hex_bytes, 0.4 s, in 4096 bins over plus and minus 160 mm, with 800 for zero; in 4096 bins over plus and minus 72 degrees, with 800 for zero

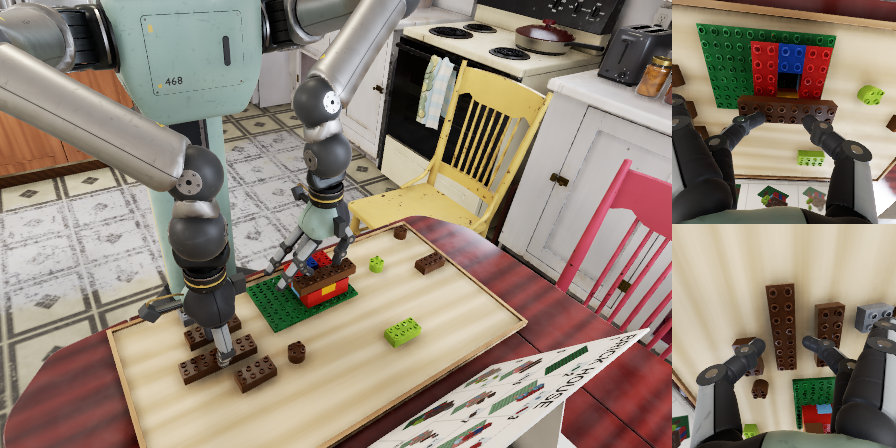R -158 595 451, 0 100 -1, -54 0 84, 43, tips 0 -31 145, 23 99 132, 0 29 147, -23 102 129. L 12 551 613, 2 100 0, 83 -2 56, 43, tips 0 31 144, 23 -103 129, 0 -29 146, -23 -103 129. Base. Camera 1411, 4 60 80, 100 -7 0

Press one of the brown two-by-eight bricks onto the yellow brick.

800800800800800800A828008008008008008008008008008008008007FD80F80B802803811A80800800800800800800800800800800800800800800800
